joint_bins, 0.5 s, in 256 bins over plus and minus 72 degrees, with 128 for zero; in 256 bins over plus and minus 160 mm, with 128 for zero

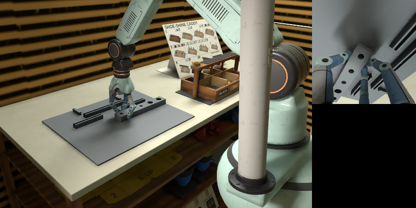R joints -6 39 98 -1 33 6, 508 59 27, 4 1 -100, 100 2 4, 30, tips 0 -41 146, 2 9 146, -16 10 143. Torso joints 271. Base. Camera -281 665 527, 64 -64 -43, -70 -71 2

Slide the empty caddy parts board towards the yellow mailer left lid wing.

127 132 119 128 133 129 28 128 128 128 128 128 128 128 128 128 128 128 128 128
